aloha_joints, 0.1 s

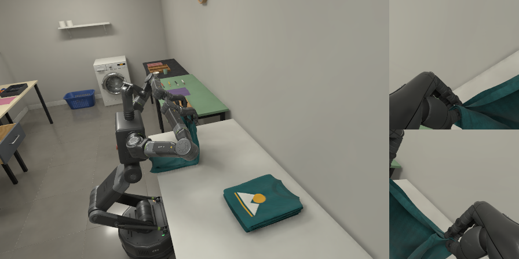R joints 107 44 -59 134 67 -97 70, 415 -107 1127, 34 9 -94, 91 22 35, 0, tips 14 34 124, 24 45 124, 5 47 126, -13 47 122, -28 49 109. L joints 136 38 -89 132 73 -95 96, 416 103 1129, 35 3 -94, -93 -7 -35, 0, tips 14 -37 124, 21 -50 126, 4 -48 125, -13 -47 122, -28 -49 110. Torso joints 224. Base. Camera 78 -1378 1817, 23 84 -50, 95 -30 -7
[2.366, 0.662, -1.552, 2.296, 1.270, -1.666, 1.669, 0.00, 0.014, -0.037, 0.124, 0.021, -0.050, 0.126, 0.004, -0.048, 0.125, -0.013, -0.047, 0.122, -0.028, -0.049, 0.110, 1.866, 0.772, -1.022, 2.336, 1.165, -1.686, 1.214, 0.00, 0.014, 0.034, 0.124, 0.024, 0.045, 0.124, 0.005, 0.047, 0.126, -0.013, 0.047, 0.122, -0.028, 0.049, 0.109, 0.224, 0.000, 0.000, 0.000]

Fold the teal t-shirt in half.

[2.356, 0.696, -1.547, 2.363, 1.212, -1.632, 1.663, 0.00, 0.017, -0.055, 0.116, 0.020, -0.038, 0.120, 0.005, -0.043, 0.122, -0.013, -0.047, 0.122, -0.028, -0.050, 0.110, 1.852, 0.791, -1.022, 2.393, 1.118, -1.678, 1.244, 0.00, 0.017, 0.052, 0.118, 0.020, 0.037, 0.120, 0.005, 0.041, 0.122, -0.013, 0.047, 0.122, -0.027, 0.049, 0.109, 0.224, 0.000, 0.000, 0.000]
